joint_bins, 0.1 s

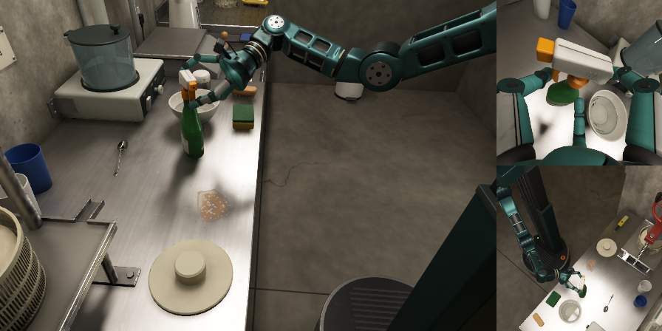R joints -67 49 55 65 -84 41, 189 681 1066, -15 84 -53, 99 15 -4, 73, tips 0 -52 152, 48 28 152, -24 14 148. Torso joints 723. Camera -531 509 1451, 77 4 -64, 7 -100 2

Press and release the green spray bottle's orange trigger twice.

128 128 128 128 128 128 14 128 132 127 125 126 126 130 127 128 128
